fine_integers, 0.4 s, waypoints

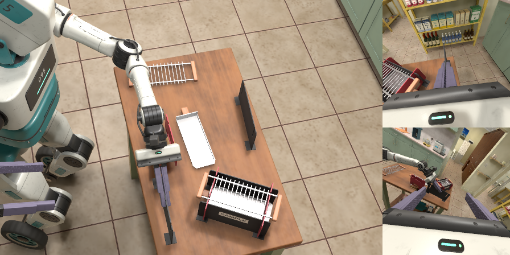R 337 -390 1267, 81 47 -35, 58 -75 32, 128. L 612 -240 1002, 39 -74 -56, -89 -46 0, 3. Camera 757 -873 2529, -8 51 -86, 97 25 6
33694,-39048,126664,-22653,-10551,-17246,12800,61153,-23977,100237,20614,-12456,11011,258

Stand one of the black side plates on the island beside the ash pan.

33671,-38987,126683,-22680,-10537,-17256,12800,62260,-18567,107848,20466,-12478,11016,41
